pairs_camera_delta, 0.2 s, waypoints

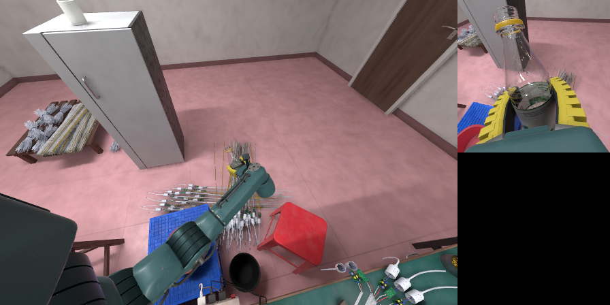R 31 56 757, -41 -28 87, 81 -55 21, 54. Base. Head 98 52. Camera 1478, 0 -62 -79

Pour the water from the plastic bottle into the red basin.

position x=-2 y=-32 z=-20 rotation rx=+6.5 ry=-4.7 rz=+6.2 grip=-9 | base forward=+0 left=+0 turn_left=+0.0
